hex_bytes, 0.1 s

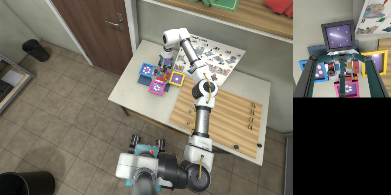R 133 855 584, 0 100 0, 54 0 -84, 20, tips 0 -16 198, 13 7 198, -15 10 199. Base. Camera 958, 0 93 36, 100 0 0

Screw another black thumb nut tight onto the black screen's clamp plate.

800800800801802AABF90800800800800800800800800800800800800
